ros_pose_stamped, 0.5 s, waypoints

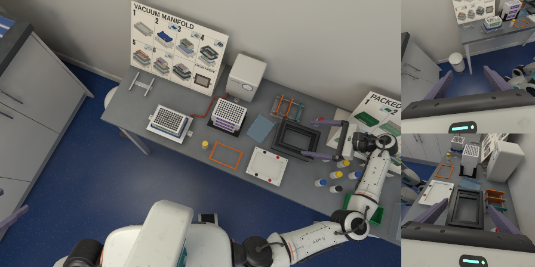R 452 -530 113, 29 70 -66, 92 -38 0, 125. L 220 531 244, 62 -36 -70, -50 -86 0, 95. Base. Camera 187 -85 1136, 27 -1 -96, -2 -100 0
right_pose: {position: {x: 0.4523, y: -0.5304, z: 0.1133}, orientation: {x: -0.756, y: -0.507, z: -0.344, w: 0.230}}
right_gripper: {position: 0.1245}
left_pose: {position: {x: 0.2196, y: 0.5312, z: 0.2441}, orientation: {x: 0.890, y: -0.239, z: 0.374, w: 0.102}}
left_gripper: {position: 0.0952}
base: {forward: 0.0000, left: 0.0000, turn_left: 0.000}

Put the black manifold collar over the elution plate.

right_pose: {position: {x: 0.4622, y: -0.5045, z: 0.0811}, orientation: {x: -0.756, y: -0.507, z: -0.346, w: 0.230}}
left_pose: {position: {x: 0.2196, y: 0.5310, z: 0.2441}, orientation: {x: 0.890, y: -0.239, z: 0.374, w: 0.102}}
base: {forward: -0.0003, left: 0.0000, turn_left: 0.000}
